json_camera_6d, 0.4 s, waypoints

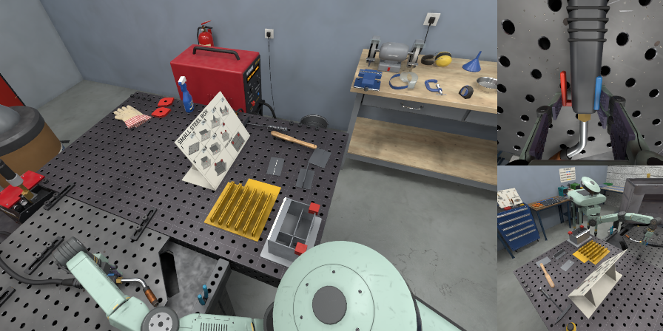R -502 429 992, 15 68 72, -1 -72 69, 54. Base. Camera 1001, -7 -69 -72
{"arm": {"position": [-0.502, 0.429, 0.992], "rotation": [-0.989, 0.104, 0.102, -0.005, -0.724, 0.690], "gripper": 0.054}, "base": [0.000, 0.000, 0.000]}

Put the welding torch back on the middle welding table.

{"arm": {"position": [-0.502, 0.430, 0.993], "rotation": [-0.990, 0.099, 0.096, -0.006, -0.727, 0.686], "gripper": 0.072}, "base": [0.000, 0.000, 0.000]}
